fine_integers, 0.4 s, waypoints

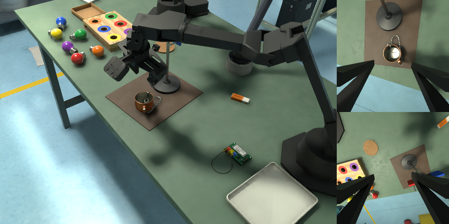R 256 -106 284, 5 -3 -100, 1 100 -3, 66. L 429 84 148, -11 -23 -97, -35 92 -17, 66. Camera 697 737 707, -34 -63 -70, -90 44 3
25605,-10610,28386,151,30879,-416,6600,42949,8438,14794,5173,-29275,3056,6600

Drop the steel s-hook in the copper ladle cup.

25658,-10535,28382,160,30876,-393,6600,42987,8662,15536,5031,-29371,2953,6597
